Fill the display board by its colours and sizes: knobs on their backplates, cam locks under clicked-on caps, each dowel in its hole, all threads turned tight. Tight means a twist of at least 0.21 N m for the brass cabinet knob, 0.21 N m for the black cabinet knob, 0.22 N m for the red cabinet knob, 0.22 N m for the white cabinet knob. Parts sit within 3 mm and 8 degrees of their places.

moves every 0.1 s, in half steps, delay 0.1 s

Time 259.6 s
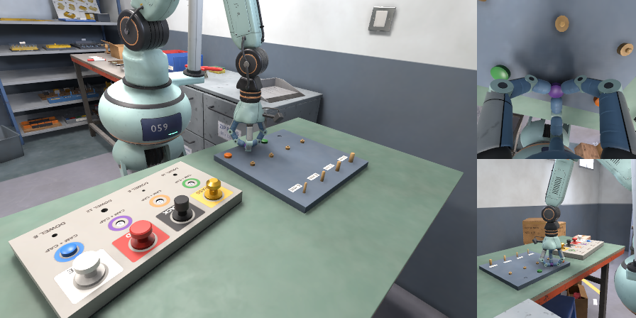C529 R509592436500600500416500446017t500482631i514508632m486508631e479449450

R472460460
R456466434
R447478418
R442490413
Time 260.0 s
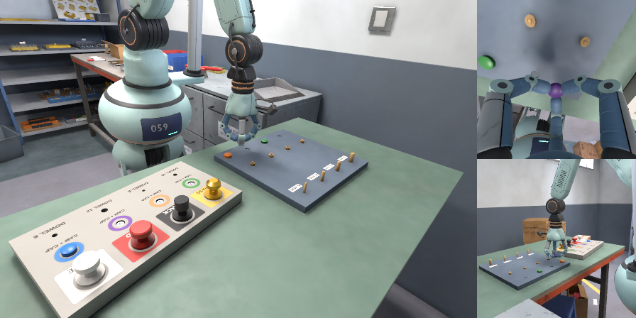C529 R503584426500600500416500447017t500482631i514508632m486508631e470444449

R440496411
R438500411
R440500413
R438500411
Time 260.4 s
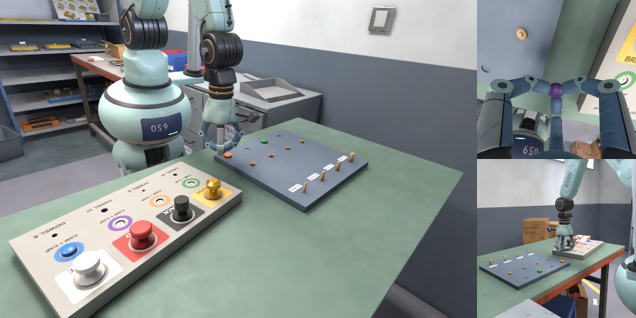C529 R489583407501600501416501447017t500482631i514508632m486508631e462444440

R440500411
R440500411
R440500411
R440500415
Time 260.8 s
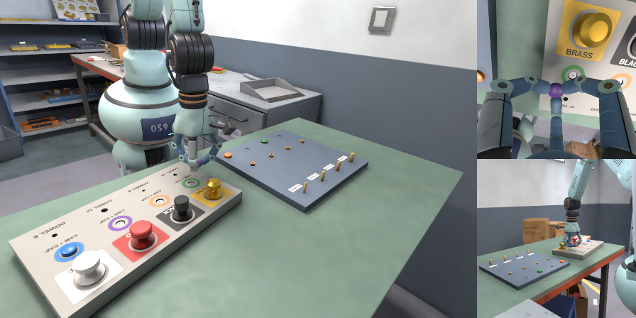C529 R476583387501600501416501447017t500482631i514508632m486508631e455447431

R440502413
R440504411
R440506411498500502500
R440508413
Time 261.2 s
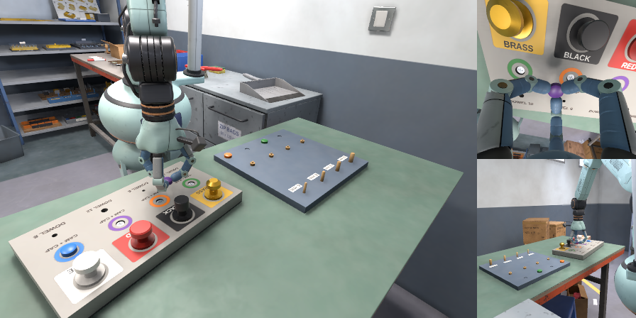C529 R465583370501600501416501446017t500482631i514508632m486508631e449453422

R442514415
R447518420
R459520439
R473520462
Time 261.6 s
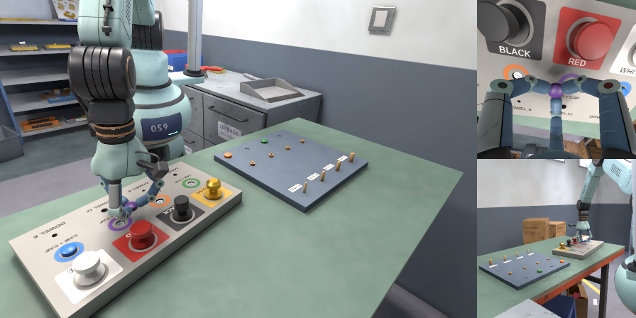C529 R451587349500600501415500447017t500482631i514508632m486508631e442462412

R488514483
hold
hold
R500500500
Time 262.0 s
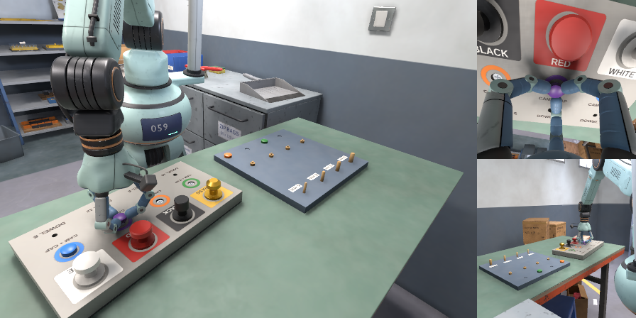C529 R449589346500600500416500446017t500482631i514508632m486508631e440466409

hold
R498502500
R498504500
R500508500
R500510500
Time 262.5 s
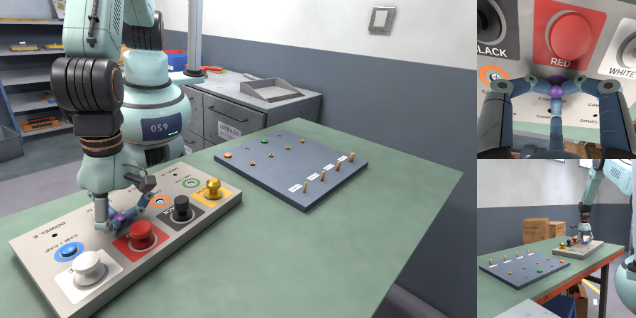C529 R448590346500600500415500447017t500482631i514508632m486508631e440467409

R500508500
R500504500
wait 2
R500502500t500504498i494496496m506496496
R500500500t500501500i499500500m501500500
Rt500498500i502501500m498501500
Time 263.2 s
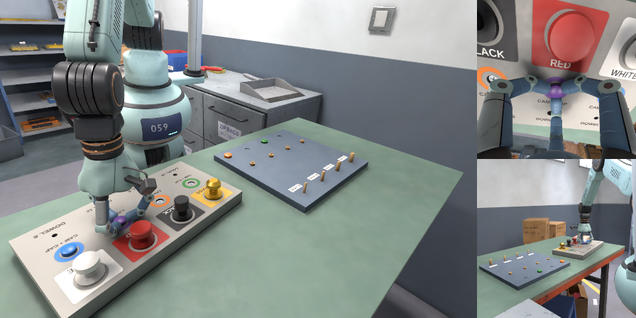C529 R448591346500600500415500447017t500482631i514508632m486508631e440467408

R500498500t500496500i503502500m496502500
R502490500t500496500i503502500
R502484500t500497500
R500488502t500499500i503501500m498502500
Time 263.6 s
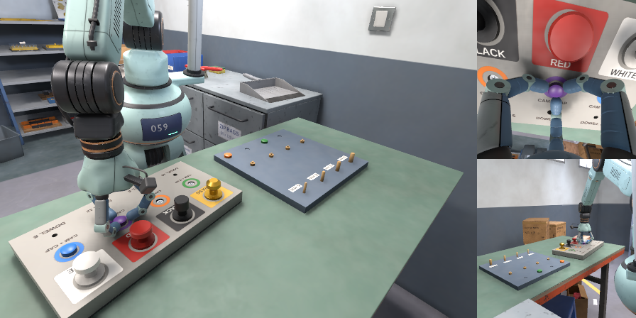C529 R449590346500600500415500447025t500478631i517510632m483509632e440467408

Rt500500501m498502501
Rt500500501i502501500
hold
Rt500505500i496498500m504498500
R502498500
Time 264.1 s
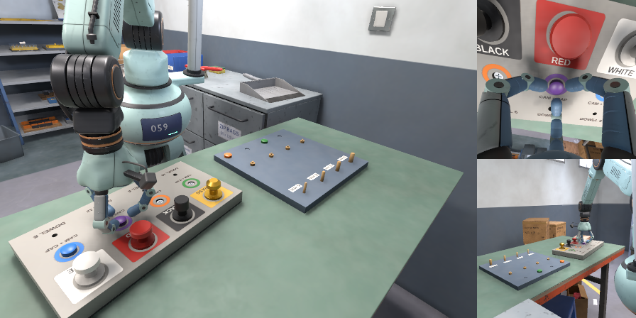C529 R449588346500600500415500447030t500477632i520511632m480511632e440466409

R502496500t500505500
Rt500503500i496498500m504498500
Rt500503500i496498500m504498500
Rt500503500m504498500
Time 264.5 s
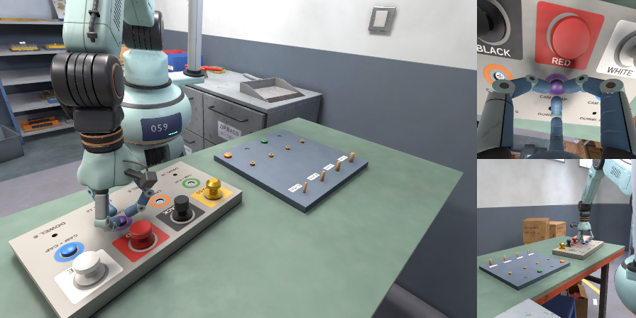C529 R449588346500600500415500447019t500483632i516509632m485509632e440465409

Rt500504500i496498500m504497500
R498504498t500504500i496498500m504497500
R498510498t500504500m504497500
R500516500t500504500i496498500m504498500
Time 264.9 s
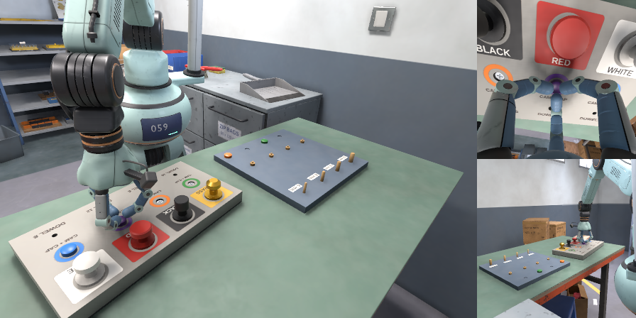C529 R449588346500600500416500447009t500487632i511506632m489506633e440466409

R500522502t500504501i496498501m504498501
R500526500t500503501i497498501
R500530502t500503501i497498501m503498501
Rt500503501i497498501
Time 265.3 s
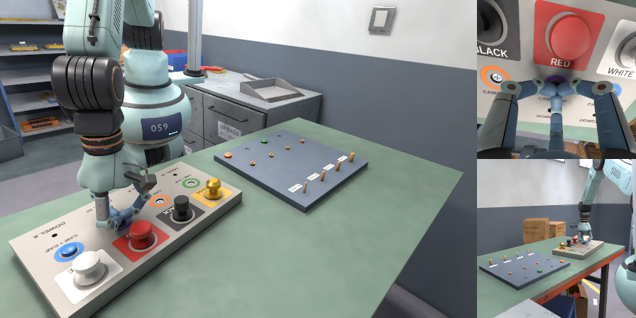C529 R449589346500600499416500447001t500492631i508505632m493504631e440466409

R500528502m503498501
R500516502t500503501i499499501m501499501
R500504502t500504501i501500501m499500501
R500502500t500503498i495496497m505497497
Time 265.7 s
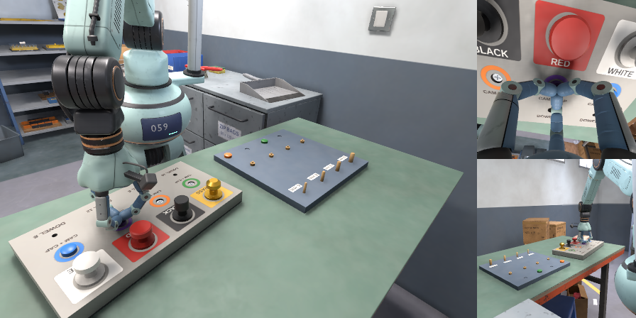C529 R449589346500600499416500447000t500492632i507505632m494504632e440466409

Rt500512490i483489485m517489485
Rt500519482i474485471m525484471
Rt500522479i472484467m527483467
R500498502t500521481i474486469m526484469
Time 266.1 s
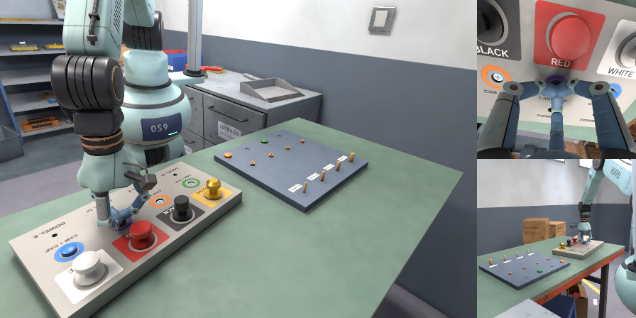C529 R449589346500600500415500447000t500494631i506503631m495504631e440466409

R507486513t500511488i482490480m517489480
R516474527t500493499i502502496m497501496
R533470551t500478502i518511501m481510501
R547476574t500477504i520513503m479512503
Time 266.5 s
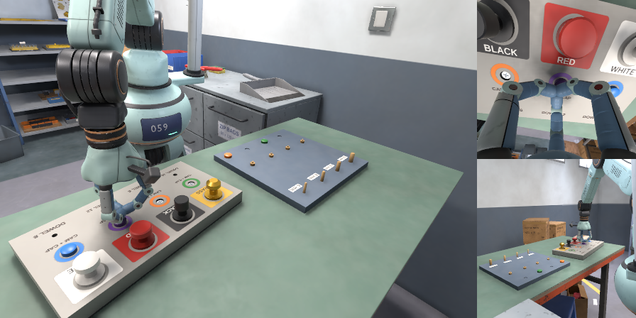C529 R450586349500600500415500447000t500493630i506502630m495503630e441463411

R554486588
R556496591
R556500591t500498499
R558502593t500500499
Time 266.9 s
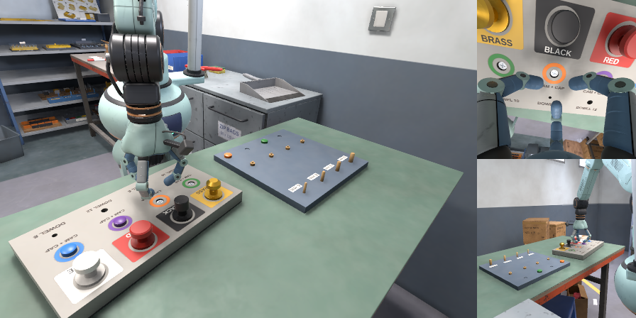C529 R461583367500600499416499447042t500470634i525514633m475514633e447453421

R558502593
R558500593
R556500593
R556502593
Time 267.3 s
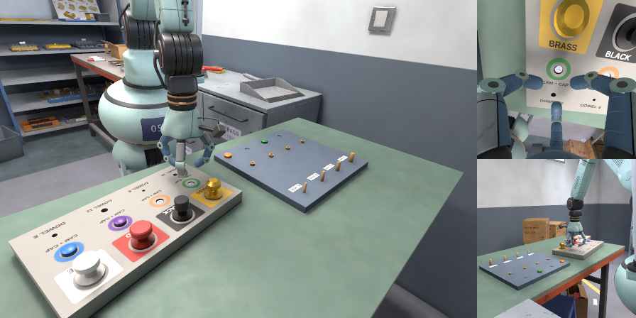C529 R474583387499600499415499447044t500470633i526515633m474515633e454447431

R558506593
R556510591502500498500
R556516589
R551520582
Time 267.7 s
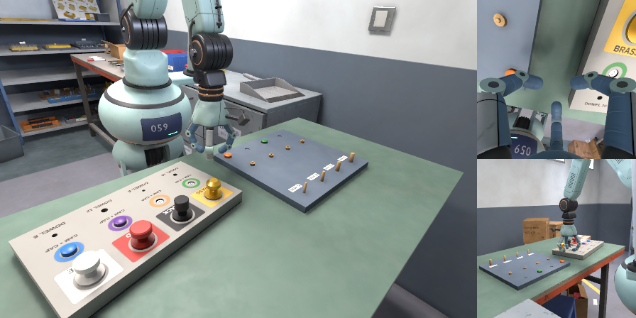C529 R486584408500600499415499447044t500470633i526515633m474515633e461444439

R540524563
R523526538
R510518519
hold
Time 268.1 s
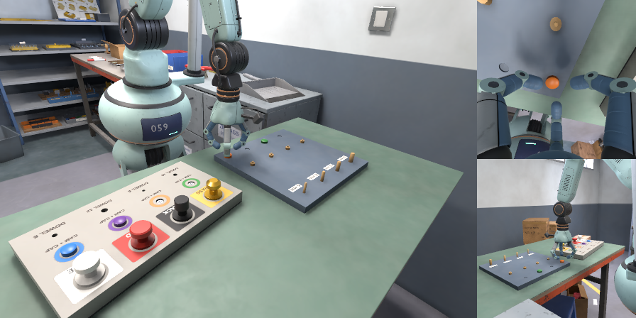C529 R495589422500600500415499447044t500470633i526515633m474515633e469446443

R500500500
hold
R500502498t500506500i495497500m505497500
R500510498
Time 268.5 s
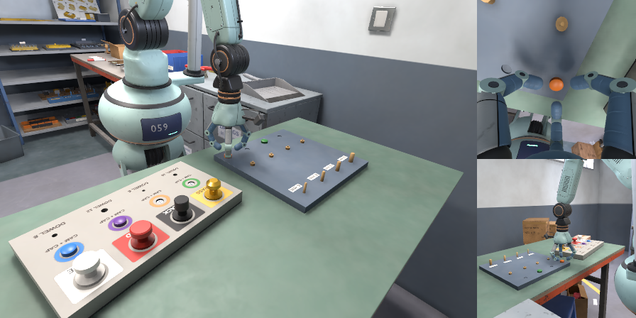C529 R495590423500600500415500447044t500470633i526515633m474515633e469446443

R500518500t500505500i495497500
R502520500t500504500i495497500m505497500
R502516500i495497500m505497500
Rt500503500i495497500
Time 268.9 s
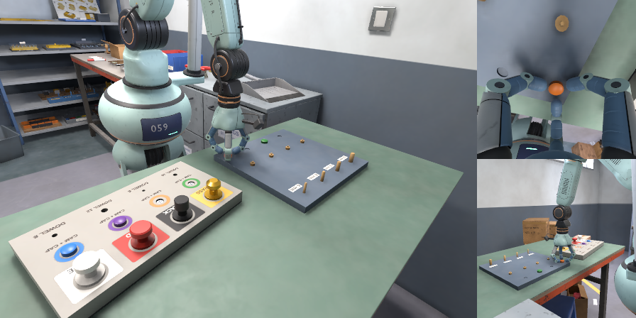C529 R495593422500600500415500447031t500477633i520512633m479512633e471448441

Rt500503500i495497500m505497500
Rt500504500i495497500m504497500
R500502500t500504500i495497500m505497500
Rt500501500i500500499m500500499
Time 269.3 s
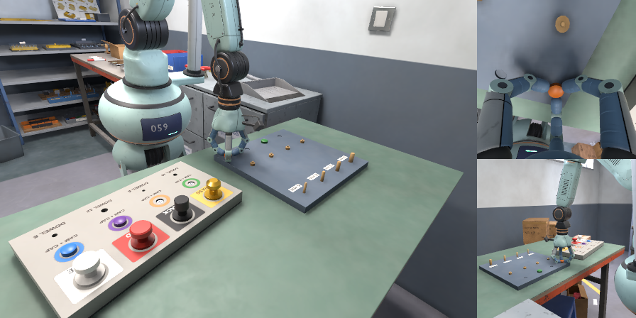C529 R495594423500600500415500447020t500481633i515508633m484509633e471449441

Rt500503497i494497496m506497496
Rt500506495i489494492m511494492
R500500500t500509494i485492490m514492490
R500494500
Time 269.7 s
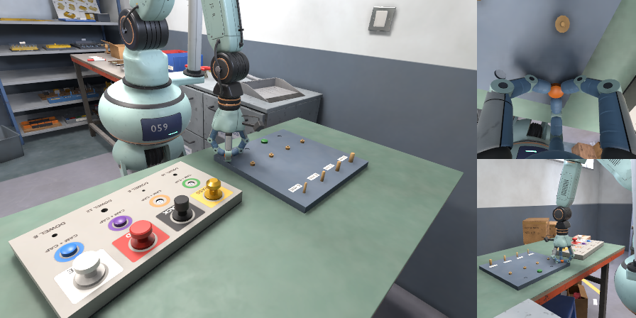C529 R495594422500600500415500447017t500482632i514508632m485508632e472449441

R500486500i487493491
R498474496
R493466489
R479470464
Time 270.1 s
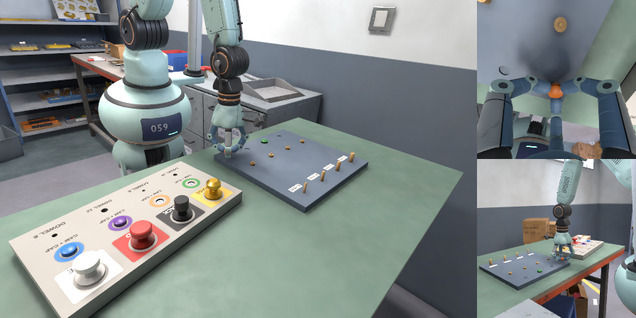C529 R495590422500600500416500447017t500482632i514508632m485508632e470447442

R464478437
R455490422
R452498416
R450500416500500502500
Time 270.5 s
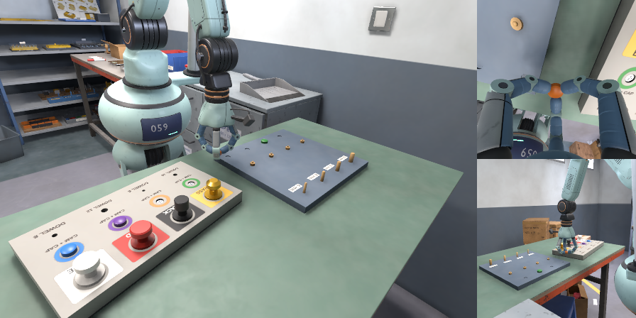C529 R487586408501600500415501447017t500482632i514508632m485508632e463445439

R452500416
R452500416
R450500416
R450500414
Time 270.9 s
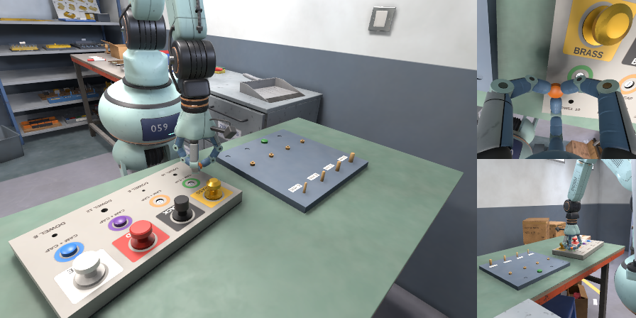C529 R477586389500600501415501447017t500482632i514508632m485508632e457448430

R452502414
R454506416
R457510425
R467514445
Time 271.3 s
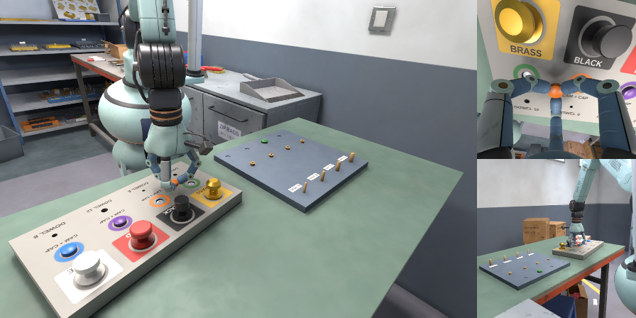C529 R466587371500600501415501447017t500482632i514508632m485508632e451454422

R479516464
R490510483
Rm514494491
hold
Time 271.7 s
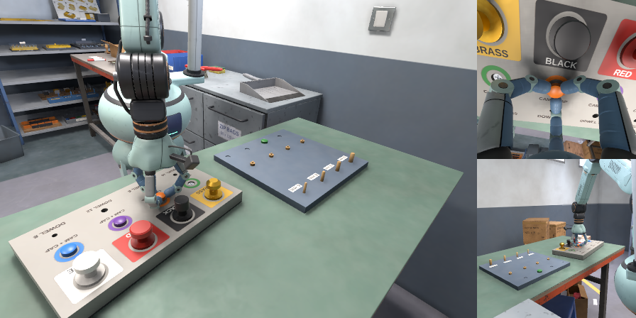C529 R462589364500600501415500447017t500482632i514508632m485508632e448459416

hold
R500502498
R498504498
R498508500
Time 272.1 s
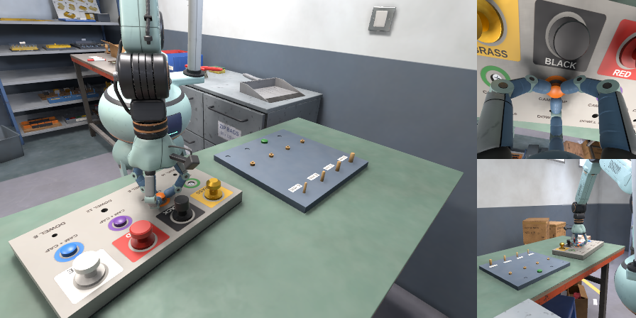C529 R462590364500600500415500447017t500482632i514508632m485508632e448459416

R500508500
R500508500
hold
hold
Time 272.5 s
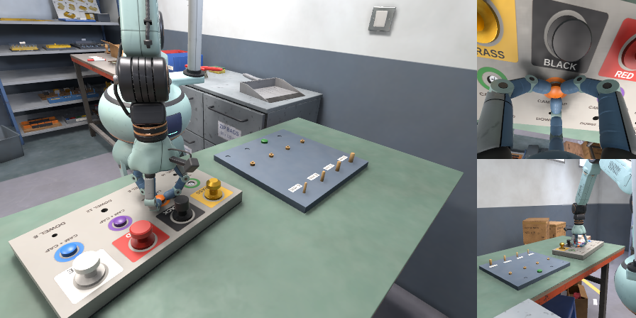C529 R462591364500600500415500447017t500482632i514508632m485508632e448460416

R500502500t500504498i493496496m508497496
R500500500t500499500i499500500m501500500
Rt500498500i502501500m498501500
R500498500t500496500i503502500m496502500
R500492502t500495500i506504500m495503500
R500486502
R500488502t500499500
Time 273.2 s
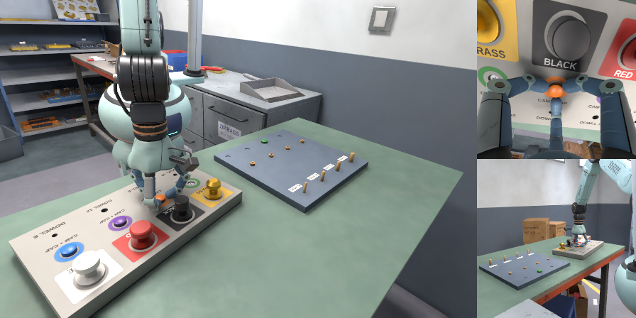C529 R462590364500600500415500447026t500478632i517510633m482510632e448459416

hold
hold
Rt500500501
Rt500506501i495497500m505498500
R500498500
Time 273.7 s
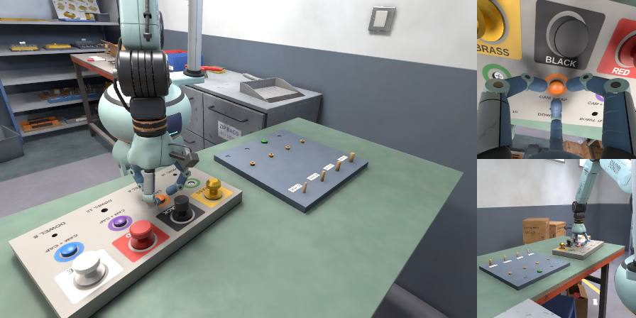C529 R462588364500600500415500447031t500477632i521512633m479511633e448458417

R502496500m505498500
Rt500504500i495497500m504497500
Rt500503500i495497500m504497500
Rt500504500i495497500m504497500
